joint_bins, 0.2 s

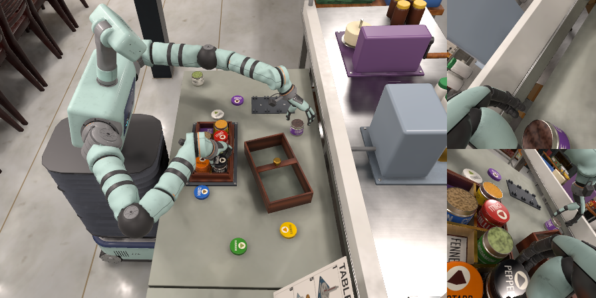R joints 72 81 -50 131 95 -66 45, 471 -162 877, -1 2 -100, 71 71 0, 46, tips 13 10 105, 20 69 105, 5 68 105. L joints 103 22 -67 35 88 -67 41, 766 35 873, 0 0 -100, -97 26 0, 68, tips 13 1 104, 20 -79 106, 5 -80 105. Torso joints 136. Base. Camera 565 -943 1873, -6 64 -77, 100 4 -5

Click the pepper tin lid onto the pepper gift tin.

124 127 127 128 123 131 127 99 128 128 128 128 128 128 128 128 128 128 128 128 128 128 128 128 214 128 128 128 128 128 128 128 128 128 128 128 128 128
